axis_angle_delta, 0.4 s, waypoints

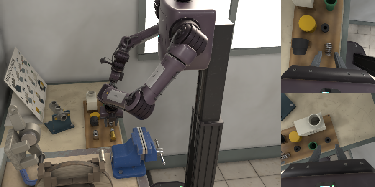R 347 -327 904, 32 -6 -94, -19 -98 -1, 45. L 354 -90 832, 2 -35 -93, -100 -5 0, 40. Base. Camera 422 1439 1880, -12 -86 -49, -99 13 2

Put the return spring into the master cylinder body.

right position: 0.0 0.0 0.0
left position: 0.0 0.0 0.0; gripper: 0.0
base: 0.0 0.0 0.0
